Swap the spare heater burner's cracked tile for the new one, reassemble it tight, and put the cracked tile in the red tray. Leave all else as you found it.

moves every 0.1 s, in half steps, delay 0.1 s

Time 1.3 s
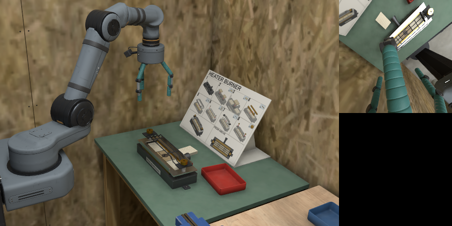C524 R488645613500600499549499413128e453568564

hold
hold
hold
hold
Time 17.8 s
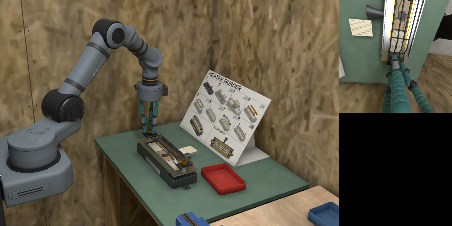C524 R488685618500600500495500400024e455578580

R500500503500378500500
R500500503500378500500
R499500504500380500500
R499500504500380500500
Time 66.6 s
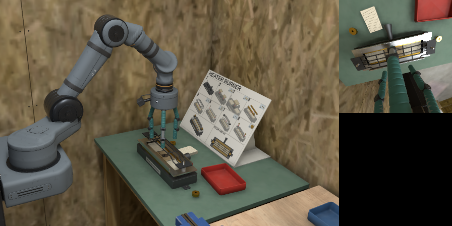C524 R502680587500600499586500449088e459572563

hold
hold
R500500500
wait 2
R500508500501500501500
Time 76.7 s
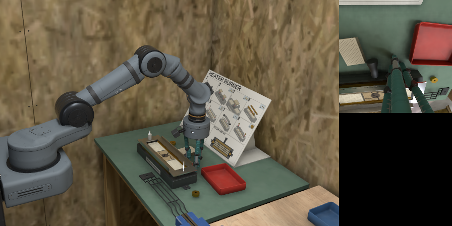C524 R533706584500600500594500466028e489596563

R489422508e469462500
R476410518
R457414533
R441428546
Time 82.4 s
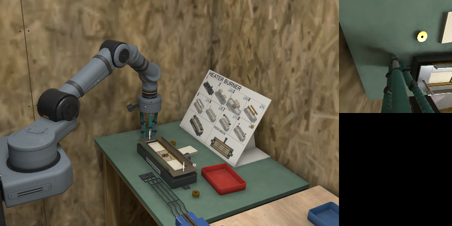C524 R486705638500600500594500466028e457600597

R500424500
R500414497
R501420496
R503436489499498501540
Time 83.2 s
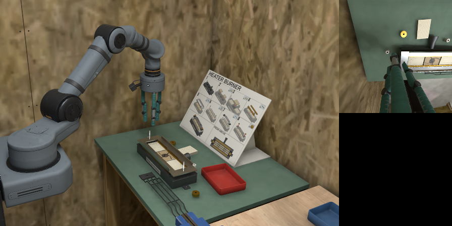C524 R490679628500600501596500472047e455584587

R538496401497484500540
R537502403499484501540
R537508403499484501540
R538512401497484500540
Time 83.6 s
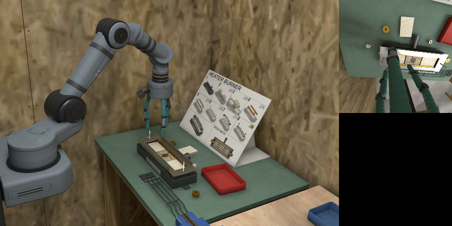C524 R499678607499600501599501484083e459576574

R537518403497484500540
R535524407499486501532
R529532421499488501500
R523536438499490501500
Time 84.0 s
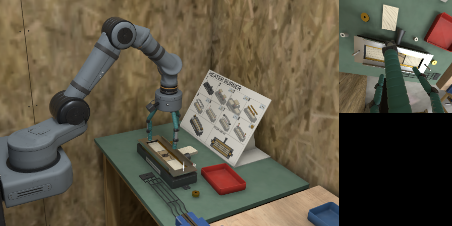C524 R507683587499600500600501495118e465574564

R512536466e518514496
R504532487499498499500
R500518500
hold
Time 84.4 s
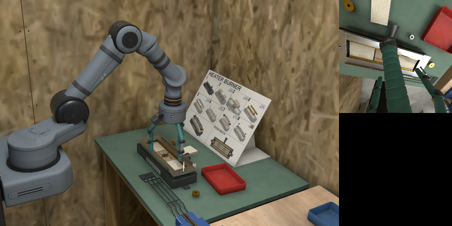C524 R509690581499600500600501500128e470576561

hold
hold
hold
R499508501
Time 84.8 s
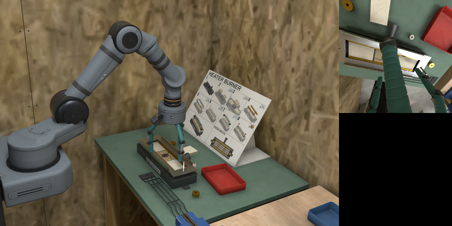C524 R509690581499600500600501499128e470576561

R500516500500502500500
R499520499
R499520499500500500485
R500514500
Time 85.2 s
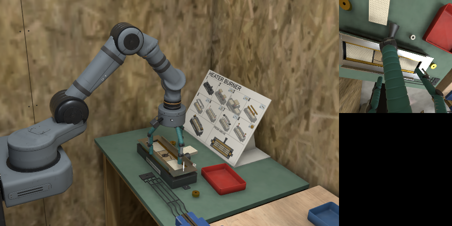C524 R509693580499600499600501499128e471578562

R500508500
R500504500
hold
hold
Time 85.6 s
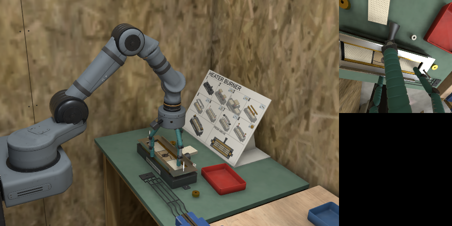C524 R509695580499600500600501499117e472579563

R500504500500500500494
hold
hold
hold
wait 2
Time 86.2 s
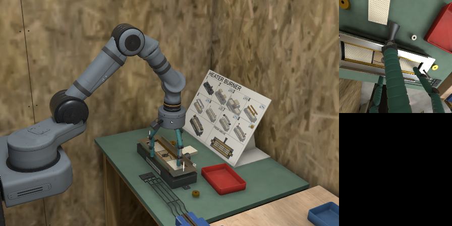C524 R509695581499600500600501499117e472579562

R500488500
R501472501
R500460503
R500458500
R500458500
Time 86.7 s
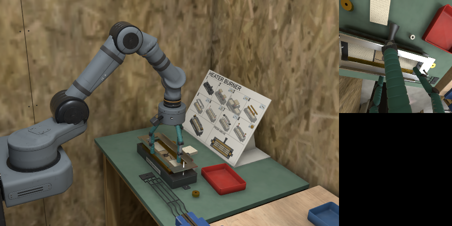C524 R509690581499600499600501499117e470576562

R500458500
R499452501
R494450503
R476462512
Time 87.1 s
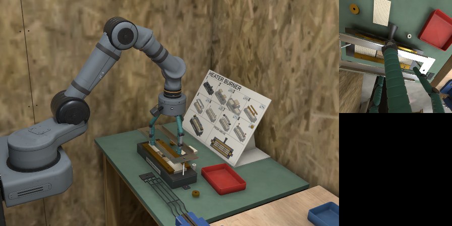C524 R509681581499600499600501499117e466572559

R456478523
R430494537
R415504547
R410514548
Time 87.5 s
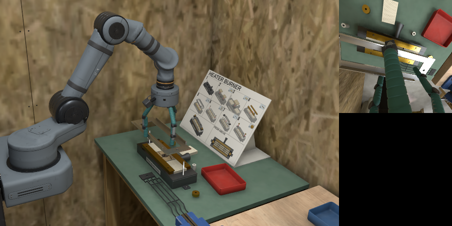C524 R500675585499600500600501499117e458569560

R410520548
R410528548
R412532547503500503500
R417542544
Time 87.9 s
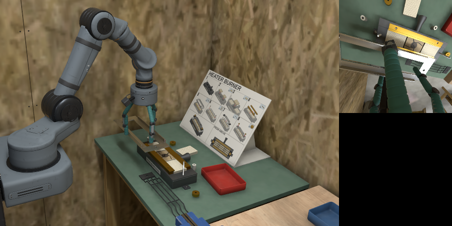C524 R481680596499600499600501498117e446567567

R425550540
R440560533
R460566522
R480570511
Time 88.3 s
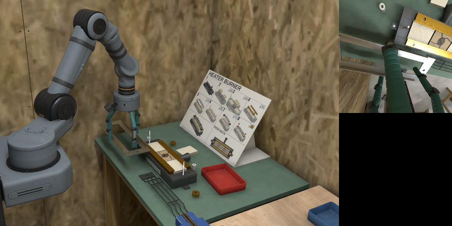C524 R464691604499600500600501498117e441571576

R494570503
R503556500
R503538500
R501516499
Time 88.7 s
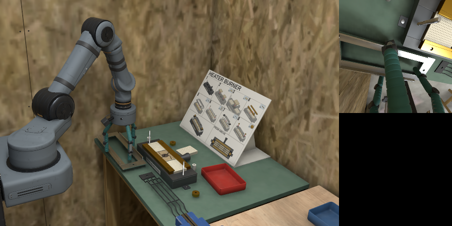C524 R462706605498600500600502498117e445579585

hold
hold
hold
hold
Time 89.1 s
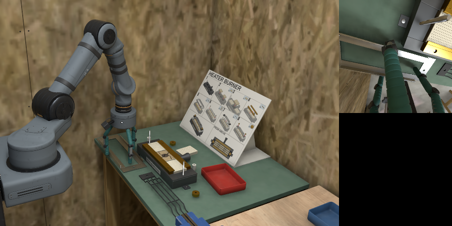C524 R462708605498600500600502498117e447580585

R500500500500500500511
hold
hold
hold
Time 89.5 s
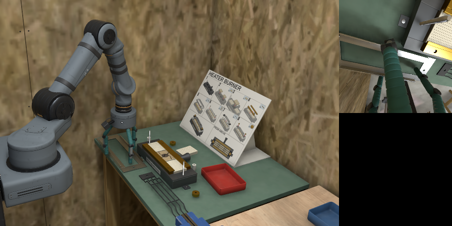C524 R462708605498600500600502498126e447580586

hold
hold
R500490500
R500468500
R503450497500502500460
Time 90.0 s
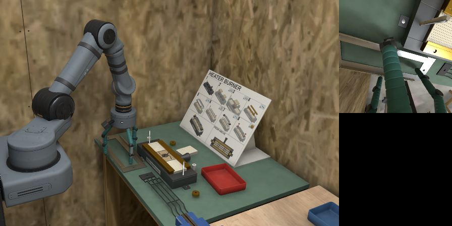C524 R462707605498600500600502498128e446580585

R509442492501504499460
R526442481503512497460e482466453
R550446465506522494460e494468445
R567454454507530493460e505472442
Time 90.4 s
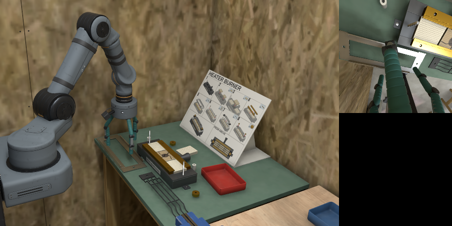C524 R465696604500600502600500494112e442572577

R577464444509534492460e513478445
R579476443509536492460
R581484446509538489462
R576494449507534487500
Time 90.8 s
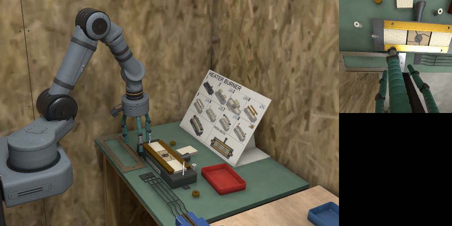C524 R480687593507599508595496470076e445567565

R566504453504528490500
R547514465503520492500
R526524483500512494500
R509522494
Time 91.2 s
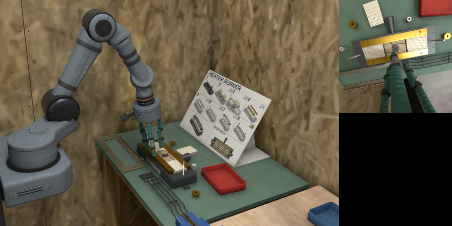C524 R495688583516598510586491450047e451568560

hold
hold
hold
hold
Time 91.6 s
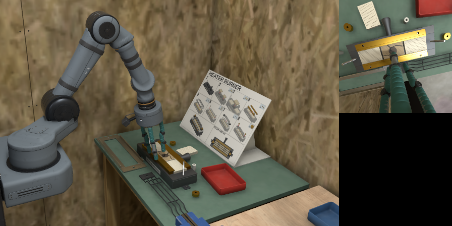C524 R496691583517598509585490449047e453569561

hold
R500508500
R500516500501502499500
R499520501
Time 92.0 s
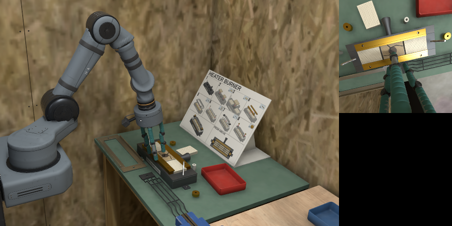C524 R496692583517598509585490449047e453569561

R499518501501500501460
R500514500501500501460
R501508499500500500460
R500502500500500500460
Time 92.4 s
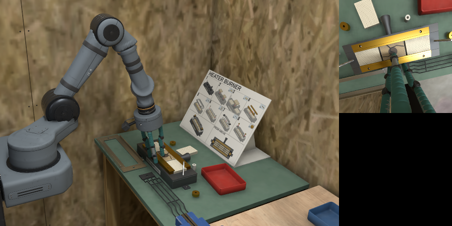C524 R495695583517598510585491448037e456571562

hold
R500502500
hold
hold
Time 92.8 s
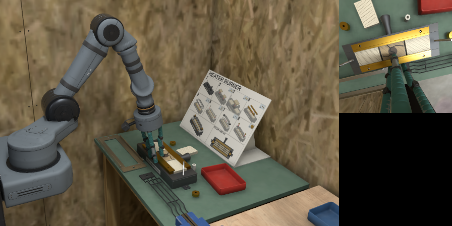C524 R495695583517598510585491448034e456571562

hold
hold
R500486500
R500468500
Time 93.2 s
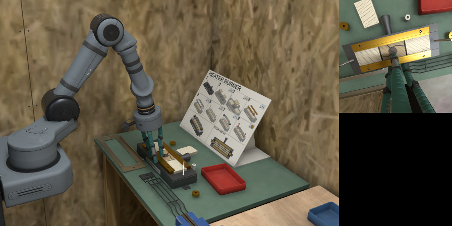C524 R495695583517598510585491448034e456571562

R500446506
R501432513500500500500
R500428534497500503500
R499434557497500506500
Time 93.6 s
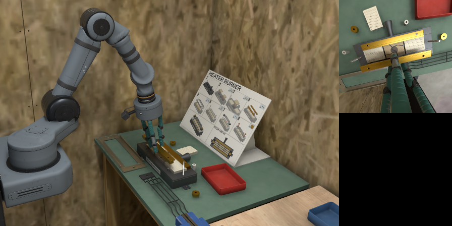C524 R495683585517598510585491448033e449567559

R500454581496500507500
R500474598497500508500
R499498605497500508500
R499512605497500508500
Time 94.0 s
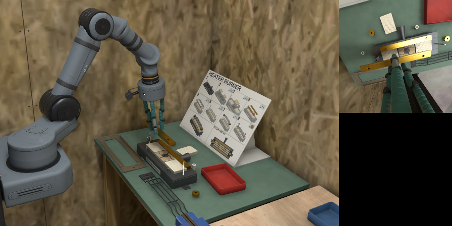C524 R495674602511599506585494448033e447568565

R500524603497498508500
R500532600498498507500
R500542598498500507500
R500550592500500508500
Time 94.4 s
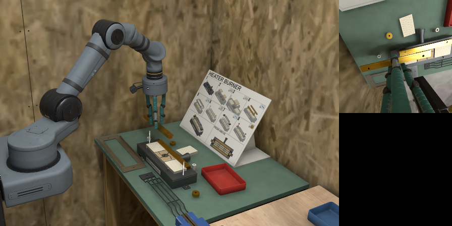C524 R494680624504600501586497449033e454579581

R500562583501500507500
R502568571501500504500
R501572547500500503500
R503570523
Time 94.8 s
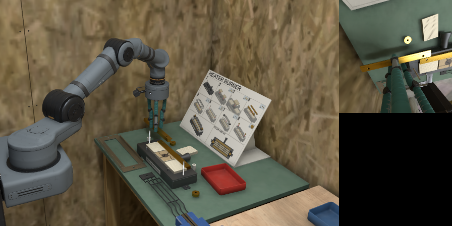C524 R494694640499600499586500448033e461598594

R504556507
R504538501503500500514
R503520500
hold
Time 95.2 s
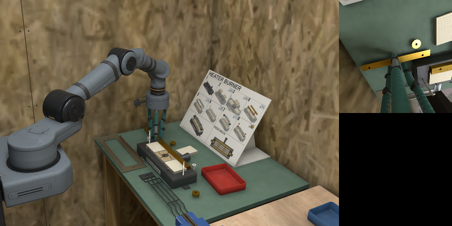C524 R494704642498600499586501448039e463607598

R500502500
hold
hold
hold
R500476497
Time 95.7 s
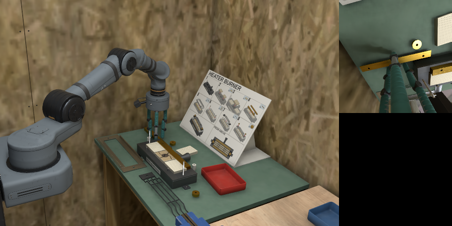C524 R494705642498600500586501448047e463607598

R503452492
R509438469499500501500
R518440441497500506500
R528450420496500510500
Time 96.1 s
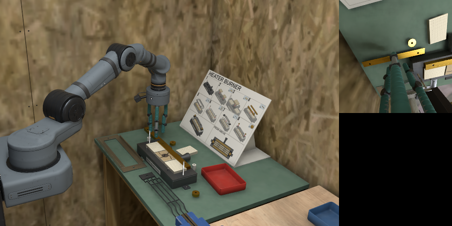C524 R495697639498600500586501448047e463601595

R532460404494500511500e528466451
R534472397491500511500
R531482397491500511500
R534490394493500513500
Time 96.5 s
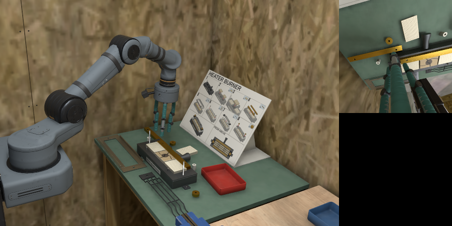C524 R502687621492600496586505448047e468592585

R535498396493500513500
R531506403493500510500
R525514420494498508500
R516522445494500506500
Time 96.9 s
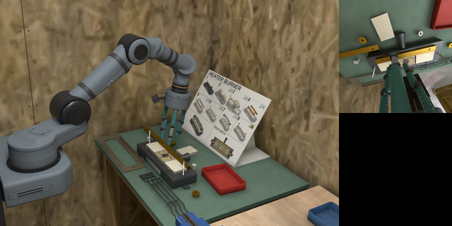C524 R509686599484598492585510448047e476589574

R509526472496500504500
R503518492
hold
R500500500
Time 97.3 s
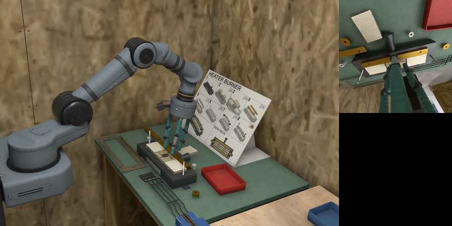C524 R511691591480598490585512449047e481591571

R500500500
hold
hold
R499506501
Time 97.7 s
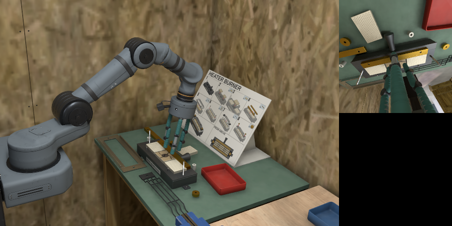C524 R512691591481598489585511449047e481591571

R499514501
R500518500
R500516500500500500460
R500512500500500500460
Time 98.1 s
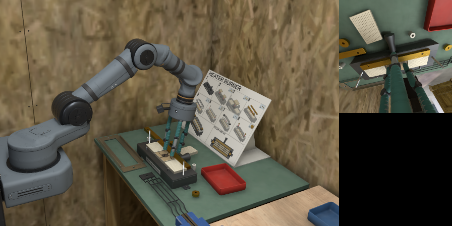C524 R511694591481598489585511449047e481593571

R500508500500500500460
R500504500501500499460
hold
R500502500500500500500
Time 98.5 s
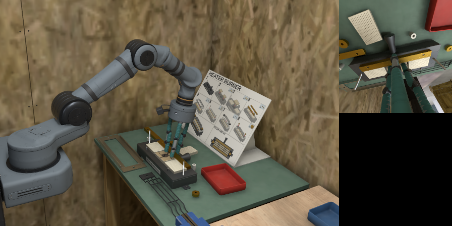C524 R511695591481598490585511449035e482593572

hold
hold
hold
hold
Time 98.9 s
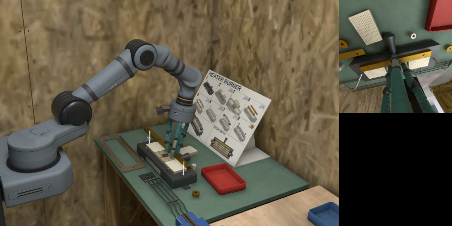C524 R511695591481598490585511448034e482593572

R500486500
R500468500
R503446494500504500500
R507432487500510500500
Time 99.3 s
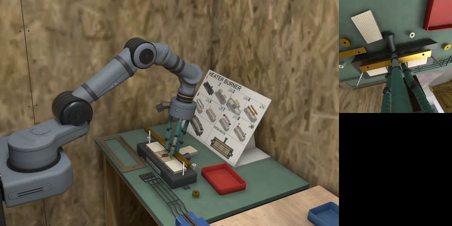C524 R511691591481598490585511448033e481591571

R520428469500522497500
R535436450501536496500
R546456433503550494500
R552476424502556493500
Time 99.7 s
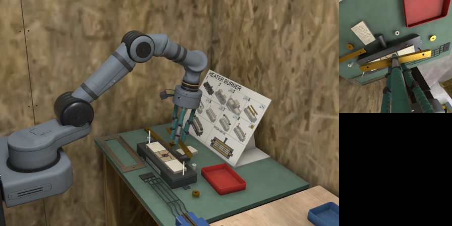C524 R517676584482598495573509432033e480584564

R556492423499558493500
R556502423499558493500
R556514423499558493500
R556520420497560491500
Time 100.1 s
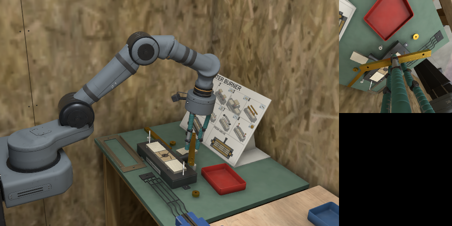C524 R529675567486599501537507407033e484582552

R556526420496558490500e523520464
R556532423496556490500
R555540424494556491500
R556546423493556493500
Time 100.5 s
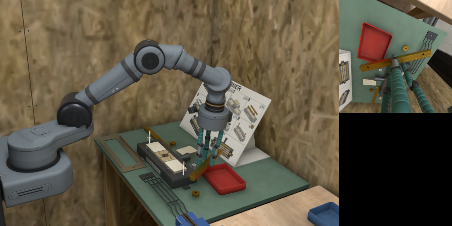C524 R541682551493600503495503400033e490587543

R555556424494554494500
R548562431494550494500
R537566447494540494500
R527564465496526496500
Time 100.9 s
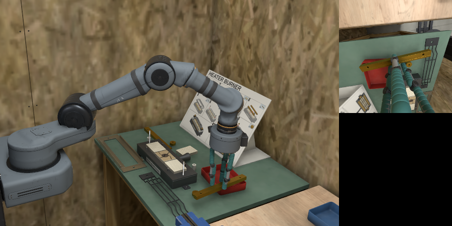C524 R552695535497600501456499410033e499596535

R514556483497514497500
R506542494500504497514
R500520500
R499504501
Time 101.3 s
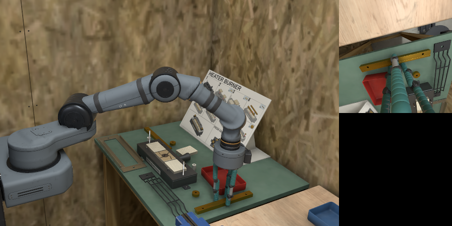C524 R555705531499600500448499414037e503604532

hold
hold
hold
R499476501
R496450504499496501528
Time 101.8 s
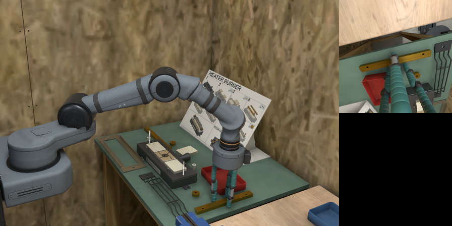C524 R555705532499600500448499414047e503604533

R481434521500478503500
R464432541500456506500
R448436559498436507500
R435444571497422508500
